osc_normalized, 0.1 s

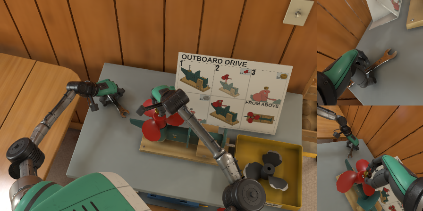R 553 87 253, -1 0 -100, 73 69 -1, 21, tips 15 27 124, 24 64 125, 6 63 125, -10 43 56, -22 42 51. L 644 343 2, 12 -9 -99, -82 56 -14, 15, tips 18 -26 106, 17 -68 108, 7 -43 74, -10 -40 66, -22 -39 60. Base. Camera -72 -208 1417, 47 22 -86, 42 -91 -1

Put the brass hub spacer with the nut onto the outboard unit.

[0.002, 0.001, -0.012, 0.000, 0.000, 0.000, 0.86, 0.000, 0.000, 0.000, 0.000, 0.000, 0.000, 0.000, 0.000, 0.000, 0.000, 0.000, 0.000, 0.000, 0.000, 0.000, 0.000, 0.000, 0.000, 0.000, 0.000, 0.000, 0.70, 0.000, 0.000, 0.000, 0.000, 0.000, 0.000, 0.000, 0.000, 0.000, 0.000, 0.000, 0.000, 0.000, 0.000, 0.000, 0.000, 0.000, 0.000]
